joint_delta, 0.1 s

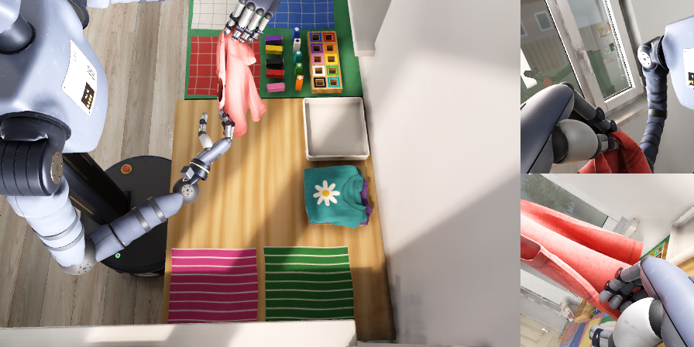R joints -7 20 -33 104 125 -28 -15, 382 48 974, -14 97 17, 99 15 -1, 29, tips 15 25 124, 21 69 125, 4 69 125, -13 70 122, -28 72 109. L joints 67 22 -30 75 131 -108 -34, 451 93 1265, -54 -35 -77, 26 80 -54, 0, tips 13 -44 125, 23 -52 126, 2 -52 127, -13 -47 122, -28 -49 109. Torso joints 775. Base. Camera 487 -534 1985, 2 37 -93, 100 -3 1

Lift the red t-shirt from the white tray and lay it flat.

R465515504548481569490501t500500500i500500500m500500500r500500500l500500500 L500500500501500500500500t506463482i495521490m503513493l500499500
